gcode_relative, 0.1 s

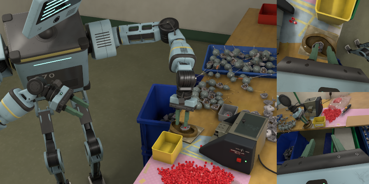R 468 68 210, 47 73 -49, 84 -54 -1, 55. L 521 481 52, 19 -18 -97, -70 -71 -1, 28. Camera 1699 -27 1075, -80 22 -55, 31 95 -7

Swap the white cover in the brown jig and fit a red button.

T2 G91 G1 X-4.1 Y-1.8 Z16.1 A1.4 B1.4 C0.0 S41.7
